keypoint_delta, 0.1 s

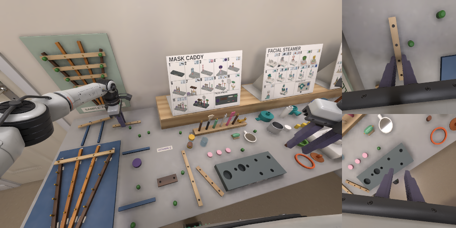R 430 348 194, 0 100 1, 86 0 -51, 30. L -290 532 450, 0 100 0, 22 0 -97, 15. Base. Head -7 45. Camera 546, 0 71 71, 100 0 0

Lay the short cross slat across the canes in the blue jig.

R500500500 L498467495497500515504500485 B500500500
